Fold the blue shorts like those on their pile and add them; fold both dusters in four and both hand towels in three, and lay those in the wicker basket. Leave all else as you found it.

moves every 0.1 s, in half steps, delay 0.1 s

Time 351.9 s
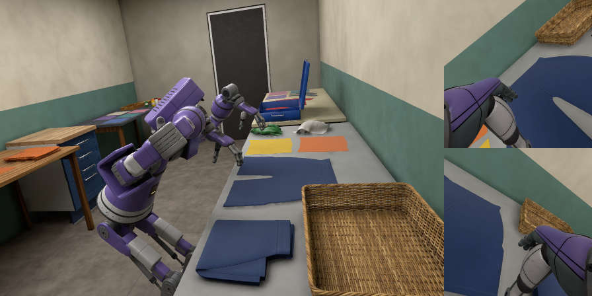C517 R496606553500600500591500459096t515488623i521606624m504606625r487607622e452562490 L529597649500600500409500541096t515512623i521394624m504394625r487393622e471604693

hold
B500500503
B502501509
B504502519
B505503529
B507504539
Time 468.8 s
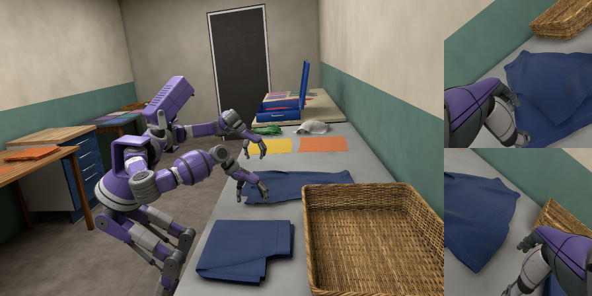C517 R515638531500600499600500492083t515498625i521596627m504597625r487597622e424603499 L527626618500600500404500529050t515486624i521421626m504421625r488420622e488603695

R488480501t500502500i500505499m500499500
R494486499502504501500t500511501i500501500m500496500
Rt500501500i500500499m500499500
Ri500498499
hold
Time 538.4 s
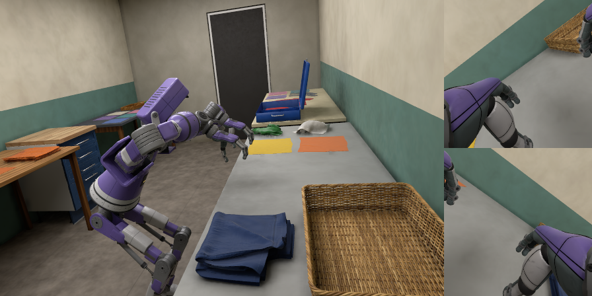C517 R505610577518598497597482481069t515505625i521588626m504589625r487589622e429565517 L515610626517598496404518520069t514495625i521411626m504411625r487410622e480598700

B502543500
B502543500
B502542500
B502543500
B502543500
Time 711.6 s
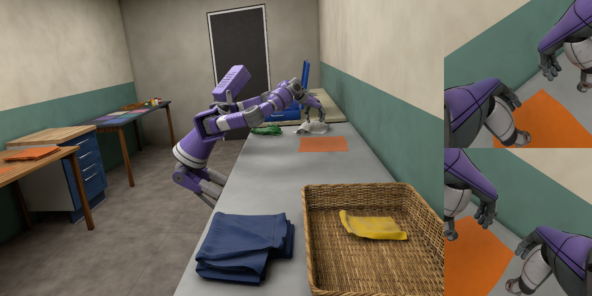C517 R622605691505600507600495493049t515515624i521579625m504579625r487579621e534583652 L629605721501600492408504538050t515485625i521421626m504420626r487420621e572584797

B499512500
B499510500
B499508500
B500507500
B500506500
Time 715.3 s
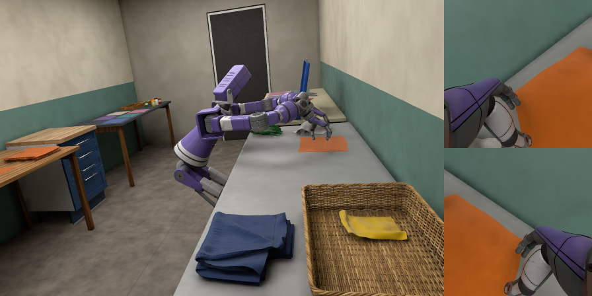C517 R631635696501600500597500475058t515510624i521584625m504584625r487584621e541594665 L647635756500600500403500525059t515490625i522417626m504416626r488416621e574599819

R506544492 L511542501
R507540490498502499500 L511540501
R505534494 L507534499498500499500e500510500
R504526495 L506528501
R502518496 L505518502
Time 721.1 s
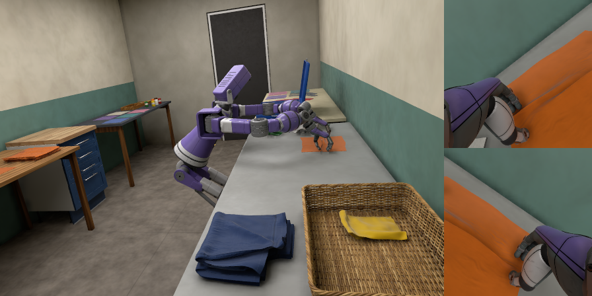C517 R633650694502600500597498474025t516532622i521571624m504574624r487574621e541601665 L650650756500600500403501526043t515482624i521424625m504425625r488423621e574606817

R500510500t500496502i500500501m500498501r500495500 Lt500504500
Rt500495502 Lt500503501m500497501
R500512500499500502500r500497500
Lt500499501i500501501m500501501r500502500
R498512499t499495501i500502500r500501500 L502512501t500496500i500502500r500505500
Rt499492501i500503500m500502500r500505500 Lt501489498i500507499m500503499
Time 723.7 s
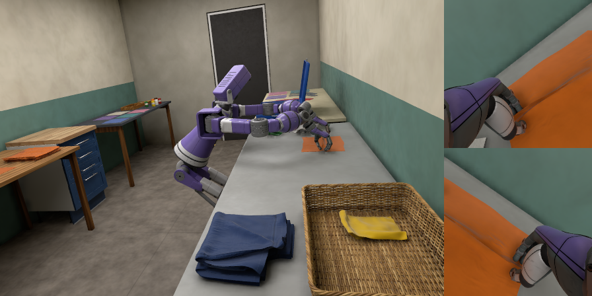C517 R633650694503600499596497474015t516534623i521563625m504566624r487562621e541601665 L651650756500600500403501526016t516465622i521436624m504433624r488435621e574606817

Rt500498501i500501500m500501500r500499500 L499510502t500493498i500505499m500503500r500502500
Rt500503500i500498500m500499500 Lt500495499i500504500m500502501r500502500
Rt500508498i500495499m500497500 Li500503500m500502501r500503500
R500512500t501509498i500494499m500497500 L500510500i500503500m500502501
Rt501511497i500493498m500496499r500499500 Lt500496499i500504499m500503500r500503500
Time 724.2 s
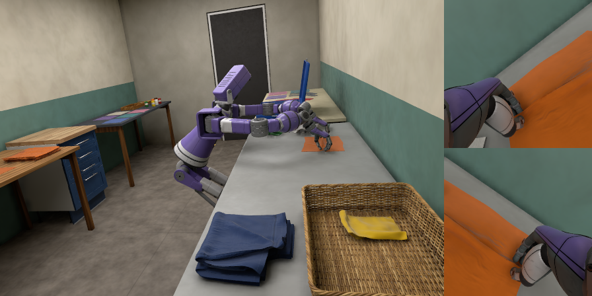C517 R633650694502600499596498474009t516538622i521560624m504564624r487561621e541601665 L650651757501600500403501526003t516458621i521442623m504438624r488439621e574606817

Rt501508497i500494498m500497499r500498500
R498510499t500506498m500497500 Lt500494498i500504499m500502500r500502500
Rt500506498r500498500 Lm500502500
Ri499495499 Li500505499r500501500
R498512499t500507498m500498500r500498500 Lt500494498r500501500
Lm500502500r500501500
Rt501508497i500494498 Lt500493498i500506499m500502500r500501500
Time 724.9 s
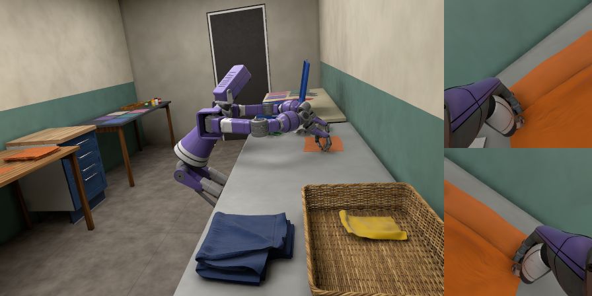C517 R633650694503600499597497474001t516543622i520558624m504560624r487558621e541602665 L650650756501600500403501526001t516458621i521442624m504441624r488442621e574606817

Ri500493498m500498500r500499500 Lr500501500
Rr500499500 Lr500501500
Lt500491497i499507498m500502499r500502500
Rt501508497r500499500 L502510501m500503499
R500512500
hold
Rt500509497i500493498 Lr500501500
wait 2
R498508499i499492498m500498500r500499500 L501506503
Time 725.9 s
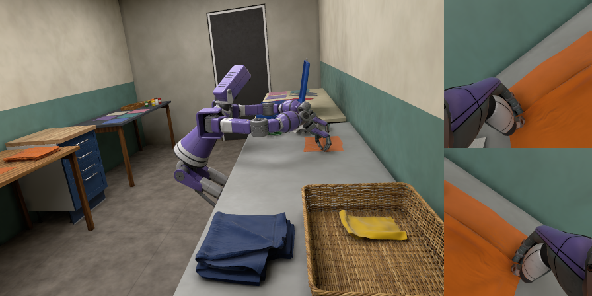C517 R633650694503600499596497474000t516543622i521557624m504559624r487556621e541602665 L650650756500600499403501526000t516458622i520443624m504442624r488446621e574606817

R498502499m500498499 L501502503
R500492500t501510496 L501490503
R501480498m500497499r500499500 L501478503
R500466500i500491497 L499464502501500498500t501490496i500508497
R500456500 L499456502
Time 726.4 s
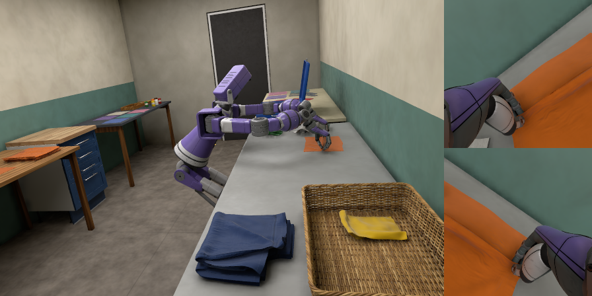C517 R633647693502600499596498474000t516543622i520557625m504557624r487555622e541600665 L650647757500600500403500526000t516458622i520443625m504443624r488446621e574605817

R500452500501500503500t501511496 L500452500m500503499
R500452500r500499500 L500450500
R498454499499500497500 L498452499500500496500
R497452497497498492500 L494450499497498492500
R494450495498498490500 L490454498498498490500e496478518
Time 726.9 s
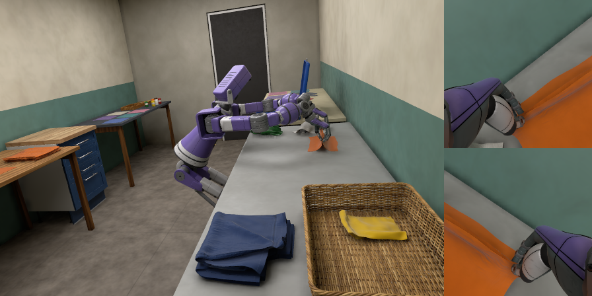C517 R633635693503600499597497474000t516543622i521557625m504557624r487554622e541595666 L650635757503600500403503526000t516458622i521443625m504443624r488446621e574599817

R493450497498498490500 L490452498498498490500
R491452496498498490500 L486452496498498490500
R489454495498498490500 L484452497496498489500
R485454493498498490500 L482454496496498489500
R485456493496498489500 L480456495498498490500
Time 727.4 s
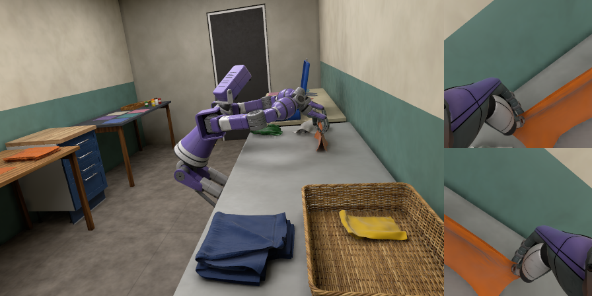C517 R631622692512599497596488476000t516543622i521557625m504557624r487553621e538590661 L647622756512599497404513524000t516458622i521443625m504443624r488446621e573595822

R484462493495498487500 L477460494497498488500
R481464493497496483500 L472464494497496483500
R477468492496496480500t501511496 L468468494496496480500
R476470491496494480500 L464472492496496480500e494494523
R476476491497496483500 L466476493497496483500e493492519
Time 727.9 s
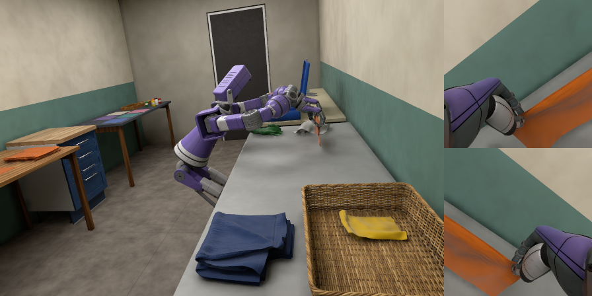C517 R627612690527596494594473480000t516543622i521557625m504557624r487553621e531588655 L640612754527596495406527520000t517458622i521443625m504443624r488446621e572592827

R480482491497496488500m500497499 L471482496497496488500e494494513
R487486494498498490500i499490496 L480488495498498490500
R493496497498498495500 L488498497498498495500
Rr500499500 L494500499
L498498499500500500500
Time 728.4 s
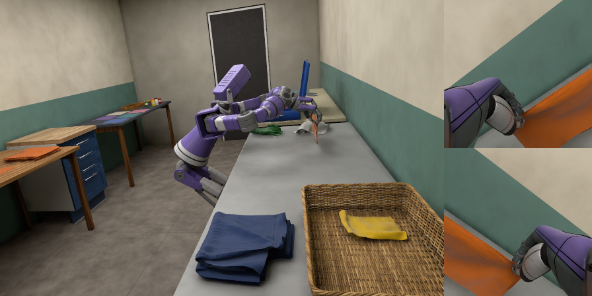C517 R623608688536593493592464483000t516543623i520558625m504557624r487553621e525588649 L635608753536593493409537517000t517457622i521443625m504443624r488446621e571591830

L500498500
hold
hold
hold
hold
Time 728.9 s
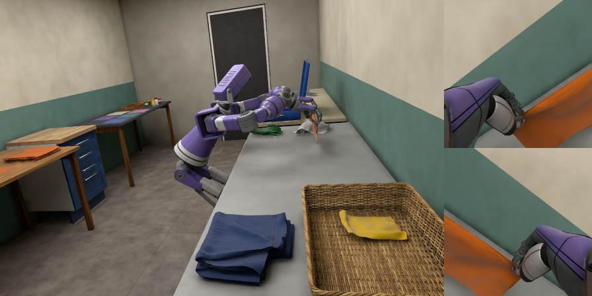C517 R623608688536593493592464483000t516543623i520558625m504557624r487552621e525588649 L635608753536593493409537517000t517457622i521443625m504443624r488446621e571591830

hold
hold
B499497500
R498500499 B499494500
B498490500
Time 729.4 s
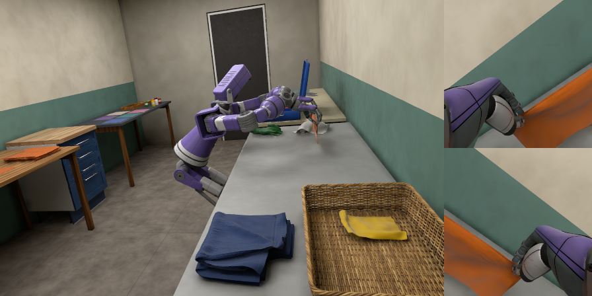C517 R623608688536593493592464483000t516543623i520558625m504557624r487552621e525588649 L635608752536593493409537517000t517457622i521443625m504443624r488446621e570591830

B497487500
B496484500
B495481500
B495478500
B494475501
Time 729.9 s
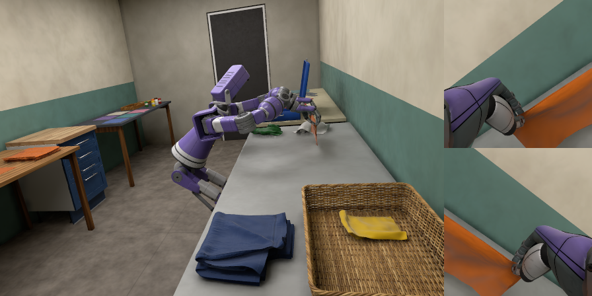C517 R619608680536593493592464483000t516543623i520558625m504557624r487552621e521588642 L631608745536593493409537517000t517457622i521443625m504443624r488446621e567591823

B494472501
B493470500
B493468500
B492467500
B492465501
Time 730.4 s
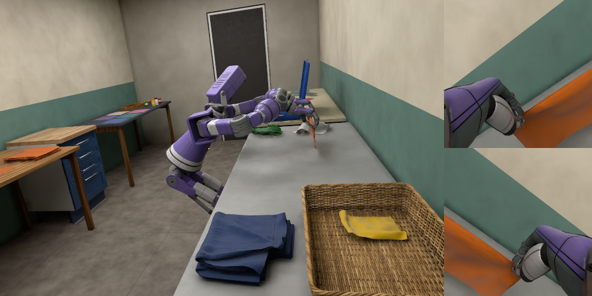C517 R613608666536593493592464483000t516543623i520558625m504557624r487552621e515588629 L624608730536593494409537517000t517457622i521443625m504443624r488446621e561591809

R500500500 B491463500
B491462500
B491461500
B491460501
B491460501
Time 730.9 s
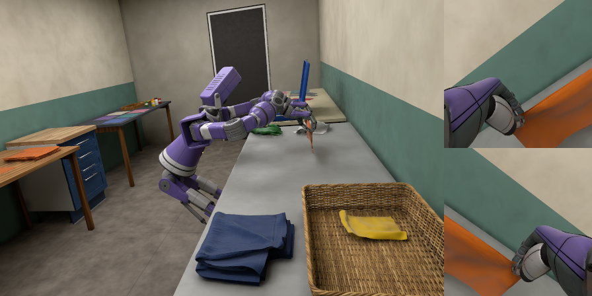C517 R604608648536593493592464483000t516543623i520558625m504557624r487552621e507588610 L616608712536593494409537517000t517457622i521443625m504443624r488446621e552591791

B491459500
B491460500
B491460500
B491461501
B491462501
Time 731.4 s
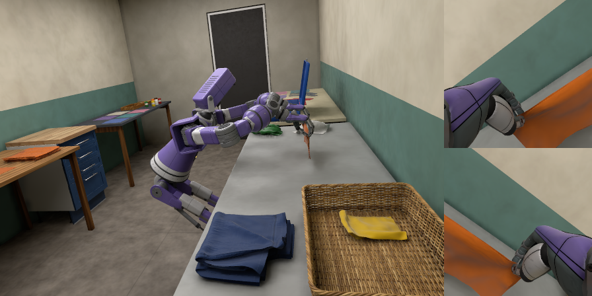C517 R595608628536593493592464484000t516543623i520558625m504557624r487552621e498588590 L607608692536593494409537517000t517457622i521443625m504443624r488446621e543591771

B491462501
B491464500
B492466500
B493468500
B493470500
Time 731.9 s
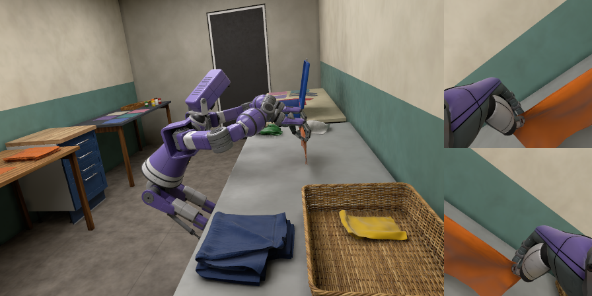C517 R587608611536593493592464484000t516543623i520558625m504557624r487552621e490588572 L599608675536593494409537517000t517457622i521443625m504443624r488446621e535591753

B494473500
B494475500
B495478501
B496481500
B496484500
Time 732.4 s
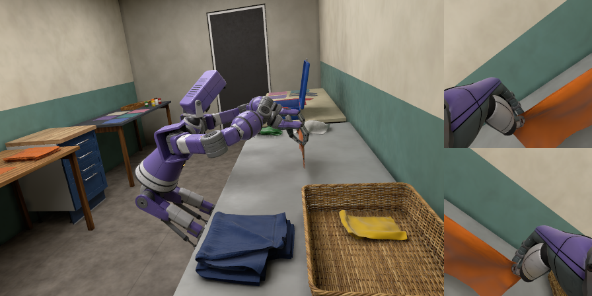C517 R581608598536593493592464484000t516543623i520558625m504557624r487552621e484588559 L593608662536593494409537517000t517457622i521443625m504443624r488446621e529591740

B497487500
B498490500
B499493500
hold
hold
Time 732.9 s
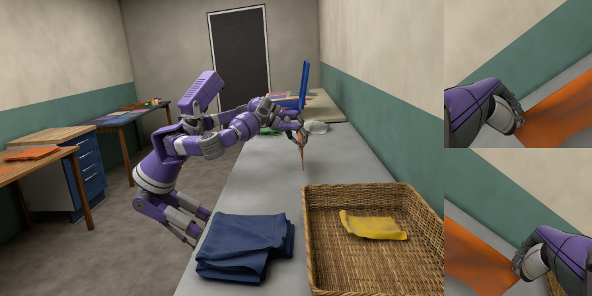C517 R579608593536593493592464484000t516543623i520558625m504557624r487552621e481588553 L591608657536593494408537517000t517457622i521443625m504443624r488446621e526591734

hold
hold
hold
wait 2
R500504500 L500504500
R500508500 L500508500
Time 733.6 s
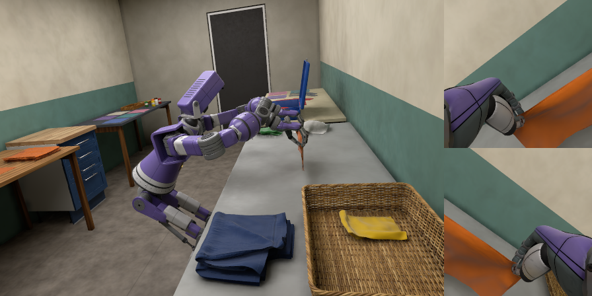C517 R579608593536593493592464484000t516543623i520558625m504557624r487552621e481588553 L591608657536593494409537517000t517457622i521443625m504443624r488446621e526591734

R498514499501500498500 L500514500499500497500
R498520499499500497500 L498520499
R498528499500500496500 L498528499499500497500
R498532499500500496500 L498532499500500496500
R496532498500502496500 L496532498500502496500
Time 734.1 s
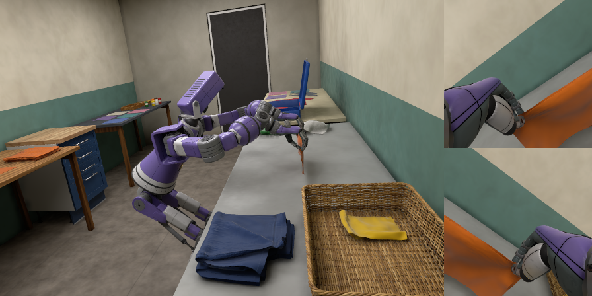C517 R579614593538592493591461484000t516543623i520558625m504557624r487552621e480591552 L591614657539592493409539516000t517457622i521443625m504443624r488446621e526595735

R496528500498502495500 L496532500500502496500
R493526501498500495500 L495526502
R490522502500500496500t501511496 L493524501499500497500
R486518502 L488518501497500497500
R480514504499500497500 L480516504499500497500
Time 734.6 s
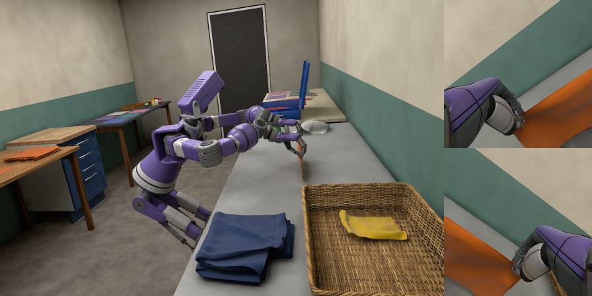C517 R577621593542591492589458483000t516543623i520558625m504557624r487552621e478595550 L589621657542591492411542517000t517457622i521443625m504443624r488446621e525600737

R473512507 L473512507e494500513
R469514506 L468512507501500498500e493500515
R469514506 L469512506e494504513
R472516505500500500500 L472516505e495508511
R473518505 L475518506e495508511
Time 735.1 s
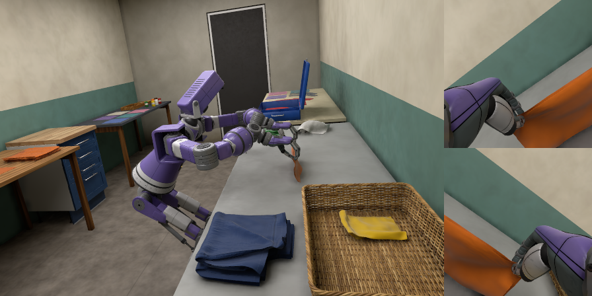C517 R570624594543590492589457484000t516543623i520558625m504557624r487552621e475597548 L582624658543590492412544517000t517457622i521443625m504443624r488446621e524600740

R475520506 L475520506
R476520504 L475522506500500500500
R476520504 L476520504
R478520505 L478520505
R478522505 L478522505
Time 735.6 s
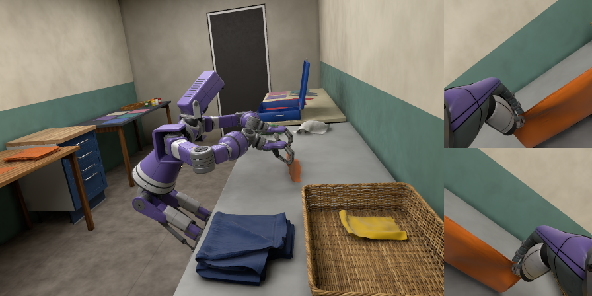C517 R563629596543590492588456484000t516543623i520558625m504557624r487552621e471599546 L575629660543590492412544517000t517457622i521443625m504443624r488446621e522603743

R478522505 L478522505
R478522505 L476522504
R479520503 L479520503
R479522503 L480522504501500503500
R479522503499500502500 L480524506e497504507
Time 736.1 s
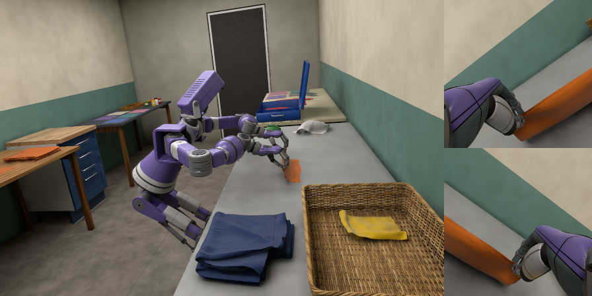C517 R558634597543590492589457484000t516543623i520558625m504557624r487552621e469602544 L569635661543590492412544517000t517457622i521443625m504443624r488446621e521607745

R478524505 L478522505
R480522506 L479520503
R479522503502500501500 L479524503499500502500
R479522503501500503500 L480524506
R480522504 L480522506501500503500
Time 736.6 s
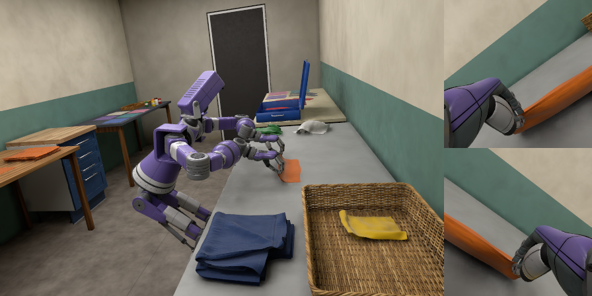C517 R552640598542591493589458484000t516543623i520558625m504557624r487552621e466604543 L564641662542591492411542517000t517457622i521443625m504443624r488446621e520609746

R480522506 L480520504
R480522504501500503500e496502500 L479522503501500503500
R483518503 L483520503
R486514502 L488514503
R490512502 L490510502
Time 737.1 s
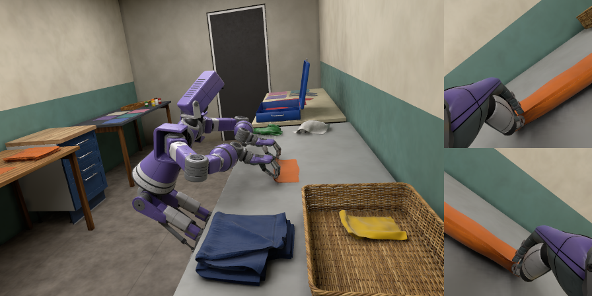C517 R547646599540591493590459483000t516543623i520558625m504557624r487552621e464606543 L559646663540591492410541517000t517457622i521443625m504443624r488446621e519612747

R496506500 L493506501
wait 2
R500500500 L500500500
hold
Lt500491497
R500500500499500502500t501507497i500492497m501498499r500501500 L503500499499500502500t500492497
R503500499t500497500i500498499m500501500r500505500 Li500507498
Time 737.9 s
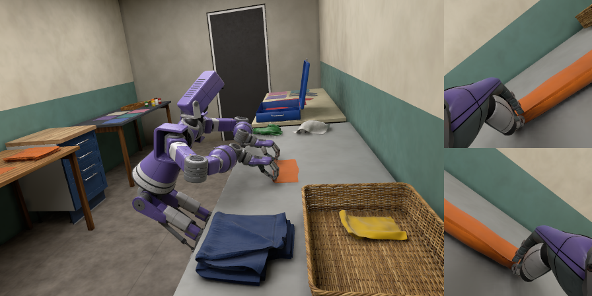C517 R546647599540591493590459483000t516543623i520558625m504557624r487552621e464607542 L558647663540591493410541517000t517457622i521443625m504443624r488446621e518613748

R503498499501500503500t499491502i500502500m500503501r500508500 L503498499501500503500t500496499i500505499m500501500r500499500
R503498499501500503500t499490502i500503500m500503501 L503498499501500503500t499505501i500499500m500498501r500495500
R503498499t499489502i501506501m500505501r500507500 L503498499501500503500t498511502i500495500m500494501r500491500
R503498499499500502500t500495500i500503500m500502500r500503500 L504500500501500503500i500496500m500496501r500494500
R503498499501500503500t500494500i500505500m500505500r500505500 Lt499511502i500492501m500493501r500492500
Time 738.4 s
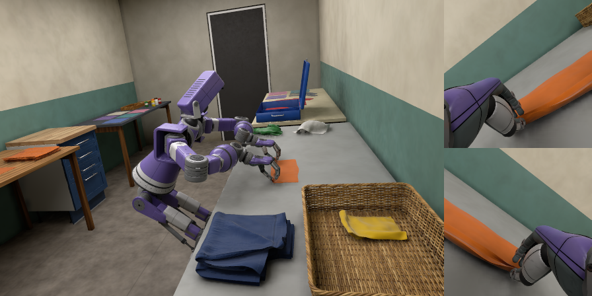C517 R546647599538592493591461483014t515532625i521562625m504561625r487562621e464606543 L558647663538592493409539517009t515464623i521440625m504440625r488440621e519612747

R503498499501500503500t500499500i500501500m500502500r500501500 L503498499501500503500t500504500i500497500m500497500r500497500
R503500499501500503500t500494500i500506500m500506500r500506500 L503498499t500507500i500494500m500494500r500494500
R503500499t500498500i500502500m500502500r500503500 L503498497499500502500t500501500i500499500m500499500r500499500
R503500499501500503500t500493500i500507500m500507500r500507500 L503498499499500502500t500506500i500494500m500494500r500494500
R503498499t500498500i500502500m500502500r500502500 L503498499501500503500t500502500i500497500m500498500r500497500
